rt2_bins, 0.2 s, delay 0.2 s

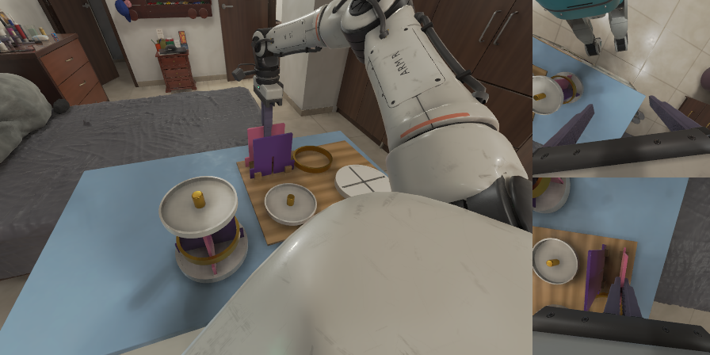R 508 -564 133, 0 0 -100, 83 -55 0, 6. L 432 88 316, 0 0 -100, 0 100 0, 128. Base. Head -52 42. Camera 122 -66 502, 46 -59 -67, -79 -61 0

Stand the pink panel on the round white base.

0 116 110 154 128 128 128 255 128 128 128 128 128 128 0 128 128 128 128 128
